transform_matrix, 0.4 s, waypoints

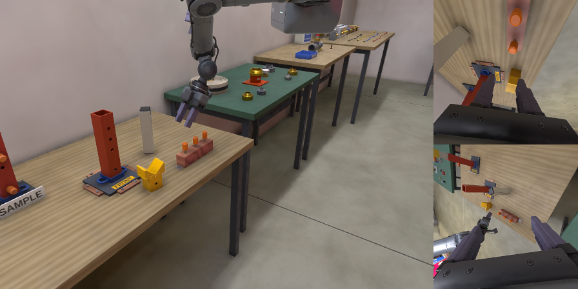R 422 -228 480, 31 53 -79, -10 -81 -58, 94. L 450 171 184, 45 28 -85, -67 73 -11, 42. Base. Camera 391 1250 629, -5 -89 -45, -100 6 1
right matrix: 0.945 -0.103 0.310 0.422 -0.262 -0.807 0.530 -0.228 0.196 -0.582 -0.789 0.480; gripper: 0.094
left matrix: -0.592 -0.671 0.447 0.450 -0.620 0.733 0.279 0.171 -0.514 -0.112 -0.850 0.184; gripper: 0.042
base: 0.000 0.000 0.000

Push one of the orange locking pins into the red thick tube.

right matrix: 0.945 -0.103 0.311 0.422 -0.263 -0.806 0.530 -0.228 0.196 -0.582 -0.789 0.480
left matrix: -0.697 -0.532 0.480 0.450 -0.439 0.846 0.301 0.167 -0.567 -0.001 -0.824 0.110
